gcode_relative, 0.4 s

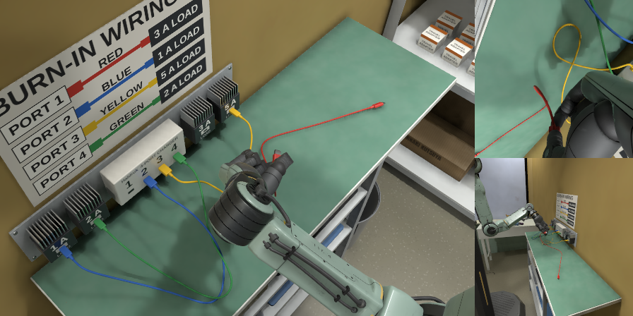R 253 -407 139, -74 -63 -23, 54 -36 -76, 0, tips 21 45 128, 24 67 131, 8 54 76, -14 52 68. Base. Camera 443 101 928, -12 -55 -82, -98 21 0

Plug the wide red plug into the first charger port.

G91 G1 X71.8 Y26.2 Z-0.3 A4.9 B7.8 C13.9 S0.2
